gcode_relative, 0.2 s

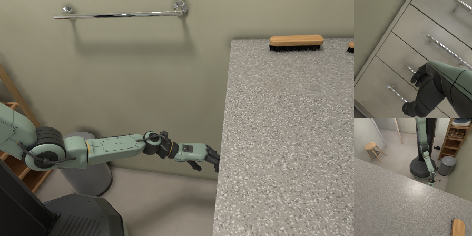R 617 356 481, 42 6 -91, 90 13 43, 59, tips 19 16 149, 27 96 150, 5 93 149, -16 97 145. Camera 688 -217 1231, -22 73 -64, 97 22 -9

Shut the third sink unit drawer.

G91 G1 X-23.6 Y0.3 Z6.4 A0.0 B0.0 C0.0 S67.3
M100 (thumb) 0.0 -0.1 0.0
M100 (index) 0.0 0.1 0.0
M100 (middle) -0.8 2.7 0.0
M100 (ring) 0.0 1.3 0.0
